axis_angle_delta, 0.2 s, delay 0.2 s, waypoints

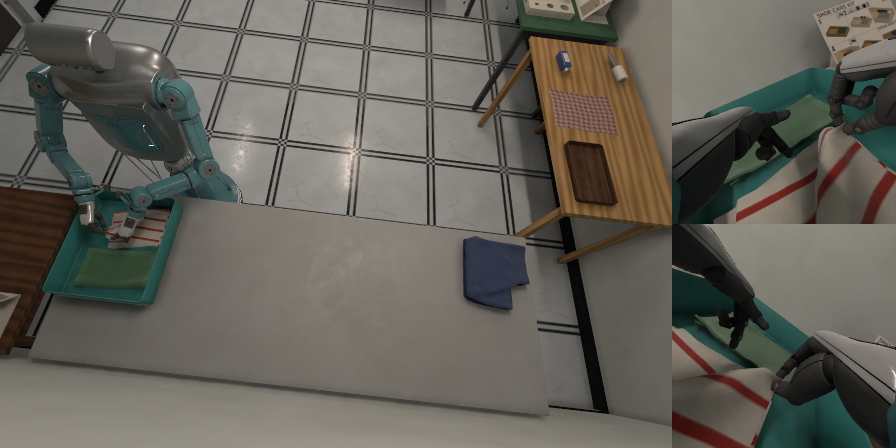R 497 -101 875, 31 21 -93, 94 10 34, 0, tips 16 39 123, 17 56 124, 6 45 63. L 504 -2 868, 8 -41 -91, -99 6 -12, 0, tips 52 -87 90, 16 -55 126, 6 -44 75. Base. Camera 905 859 2195, -39 2 -92, -9 99 6

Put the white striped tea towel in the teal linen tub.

right position: 0.6 0.0 -0.8; rotation: -0.06 -1.00 -0.01 3.0; thumb: 0.0 0.6 -0.2; index: 0.1 -0.6 -0.2; middle: 0.0 0.0 0.0
left position: 0.1 0.0 0.0; thumb: -2.1 4.2 -1.0; index: -0.4 0.5 -0.2; middle: 0.0 0.0 0.1
base: 0.0 0.0 0.0
